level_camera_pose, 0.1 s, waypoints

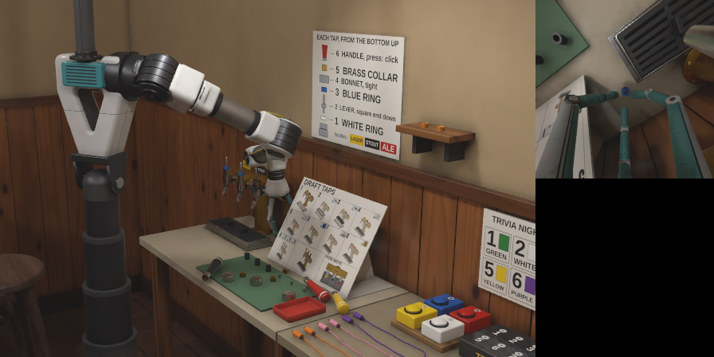R 39 820 2395, 6 100 8, 51 -10 85, 28, tips 0 -20 200, 18 10 200, -18 10 200. Base. Camera 882, 0 25 97, 100 0 0
R510705849506600508551490585028t500500500i500500500m500500500 B500500500

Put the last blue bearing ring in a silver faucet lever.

R510714850506599508551490585027t500501500
